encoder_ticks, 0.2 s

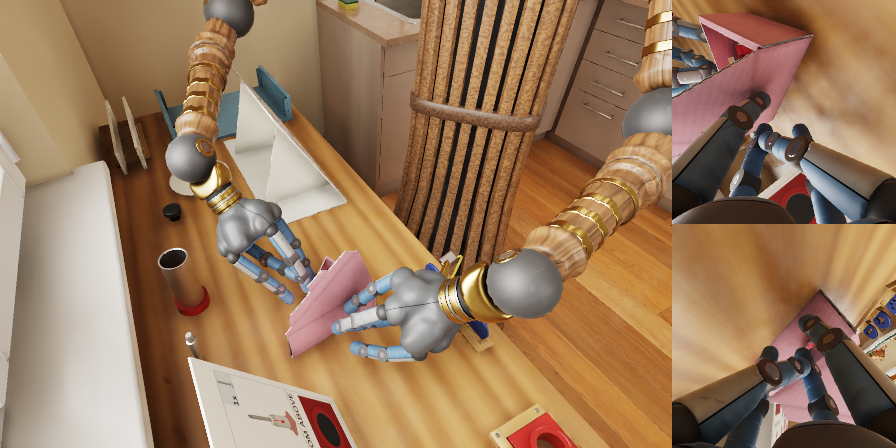R joints 59 50 -98 81 89 -58 -70, 679 -169 44, 7 64 -76, 9 76 65, 0, tips 0 28 160, 32 5 190, -1 34 190, -28 4 189. L joints 31 32 -59 73 68 -70 -32, 719 -9 58, 5 -71 -71, -65 51 -56, 0, tips 0 -26 162, 30 -5 189, -1 -35 190, -32 -3 189. Torso joints 549. Base. Camera 1064 135 646, -64 -34 -69, -44 90 -4
2725,2615,933,2968,3059,1385,1256,0,0,28,160,32,5,190,-1,34,190,-28,4,189,2403,2408,1372,2874,2826,1248,1689,0,0,-26,162,30,-5,189,-1,-35,190,-32,-3,189,549,0,0,2048

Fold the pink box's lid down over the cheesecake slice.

2723,2611,936,2956,3061,1384,1244,0,0,29,158,32,5,190,-1,32,189,-34,4,190,2438,2404,1354,2962,2761,1225,1772,0,0,-28,160,34,-6,190,-1,-33,189,-32,-3,189,549,0,0,2048
